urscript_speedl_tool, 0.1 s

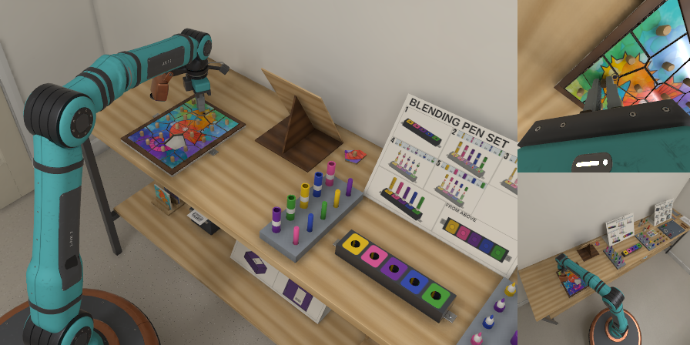R -192 1057 1404, 0 100 0, 36 0 -93, 11. Base. Camera 1092, 0 69 72, 100 1 0

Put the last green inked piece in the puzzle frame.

speedl(in_tool([0.004, 0.001, 0.007, 0.00, 0.00, 0.00]), a=5)
rq_move(255)
set_base([0.000, 0.000, 0.00])
